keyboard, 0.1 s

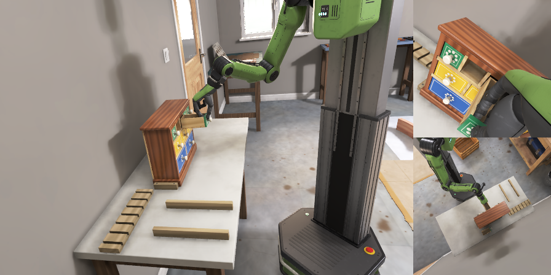R -57 416 1106, 3 100 -4, -100 3 9, 2, tips 16 33 124, 23 51 125, 3 50 124, -10 41 58. Base. Camera 663, -5 42 91, 99 11 0

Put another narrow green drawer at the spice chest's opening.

> a2 r1 w1 x2
